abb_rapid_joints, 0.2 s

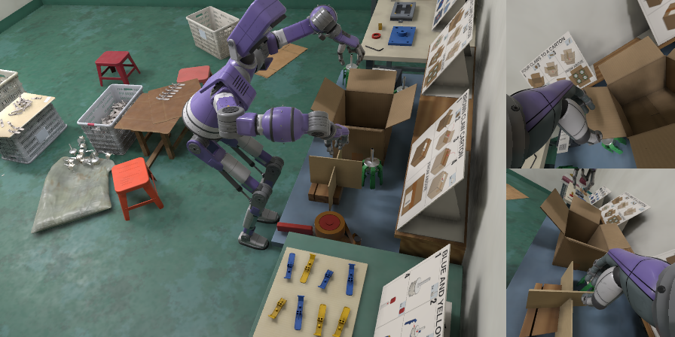R joints -22 119 54 78 140 -68 -59, 548 -311 239, -2 4 -100, 43 90 2, 24, tips 15 27 124, 24 66 125, 6 66 125, -10 40 66. L joints 126 45 -61 118 67 -109 71, 511 156 317, 4 1 -100, -98 -17 -4, 45, tips 15 -16 124, 24 -76 126, 6 -76 125, -10 -40 66. Torso joints 338. Base. Camera 844 -1530 1326, -34 66 -67, 93 34 -14
T_ROB_R: MoveAbsJ [-22.4,119.3,54.0,78.4,140.1,-68.2,-58.7], vmax, fine, tool0;
T_ROB_R: g_MoveTo 24.0;
T_ROB_R: Set_thumb [15.0,27.2,124.0];
T_ROB_R: Set_index [23.8,66.4,125.2];
T_ROB_R: Set_middle [6.4,66.0,125.5];
T_ROB_R: Set_ring [-9.7,40.4,65.7];
T_ROB_L: MoveAbsJ [126.4,44.9,-61.0,118.0,66.7,-108.8,71.2], vmax, fine, tool0;
T_ROB_L: g_MoveTo 44.7;
T_ROB_L: Set_thumb [15.2,-16.3,124.3];
T_ROB_L: Set_index [23.6,-75.6,125.6];
T_ROB_L: Set_middle [5.8,-76.3,125.3];
T_ROB_L: Set_ring [-9.8,-40.5,66.1];
Set_torso [338.5];
Set_base [0.0,0.0,0.0];

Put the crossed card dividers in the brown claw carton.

T_ROB_R: MoveAbsJ [-17.1,116.7,51.0,84.1,134.6,-62.5,-46.4], vmax, fine, tool0;
T_ROB_R: g_MoveTo 24.3;
T_ROB_R: Set_thumb [14.8,26.7,124.3];
T_ROB_R: Set_index [24.0,67.2,125.6];
T_ROB_R: Set_middle [6.4,66.5,125.7];
T_ROB_R: Set_ring [-9.7,40.4,65.8];
T_ROB_L: MoveAbsJ [127.2,55.3,-62.3,121.8,68.7,-105.9,69.9], vmax, fine, tool0;
T_ROB_L: g_MoveTo 41.8;
T_ROB_L: Set_thumb [15.2,-16.8,124.3];
T_ROB_L: Set_index [23.6,-74.6,125.6];
T_ROB_L: Set_middle [5.8,-74.6,125.3];
T_ROB_L: Set_ring [-9.8,-40.4,66.3];
Set_torso [337.4];
Set_base [-0.1,0.1,0.0];
